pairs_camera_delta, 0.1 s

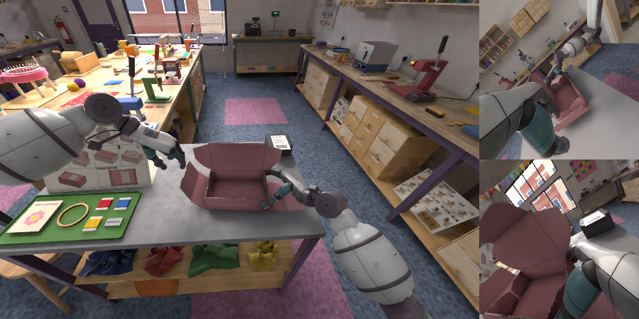R 86 115 710, -91 29 30, 3 -67 74, 119, tips 21 -24 145, 31 140 144, 6 140 149. L -239 21 634, 7 64 76, -100 4 6, 28, tips 22 -25 154, 22 -92 155, 9 -54 92. Base. Head 0 42. Camera 604, 0 -74 -67

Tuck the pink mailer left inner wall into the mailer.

R: position x=-1 y=+2 z=+2 rotation rx=-0.7 ry=-0.2 rz=-0.1 thumb thumb_x=+0 thumb_y=+23 thumb_z=+7 index index_x=-1 index_y=-14 index_z=+5 middle middle_x=+0 middle_y=-13 middle_z=+3 | L: position x=-15 y=+18 z=+32 rotation rx=-0.1 ry=+1.6 rz=+2.0 grip=-1 thumb thumb_x=+0 thumb_y=+0 thumb_z=+0 index index_x=-1 index_y=+0 index_z=+0 middle middle_x=+0 middle_y=+0 middle_z=+0 | base forward=+0 left=+0 turn_left=+0.0
